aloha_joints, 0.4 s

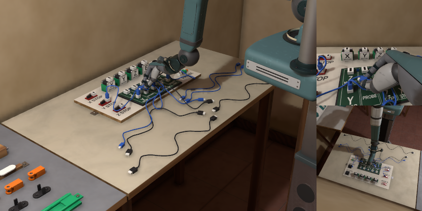R joints -14 69 105 -45 47, 616 179 54, 25 52 -82, 93 -36 6, 1, tips 16 34 125, 16 56 126, 6 45 63. Torso joints 836. Base. Camera -654 1175 867, 67 -56 -49, -64 -76 -1
[-0.252, 1.199, 1.828, -0.786, 0.815, 0.01, 0.016, 0.034, 0.125, 0.016, 0.056, 0.126, 0.006, 0.045, 0.063, 0.836, 0.000, 0.000, 0.000]

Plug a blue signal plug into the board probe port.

[-0.249, 1.137, 1.855, -0.719, 0.513, 0.00, 0.015, 0.042, 0.123, 0.017, 0.049, 0.124, 0.006, 0.045, 0.065, 0.836, 0.000, 0.000, 0.000]
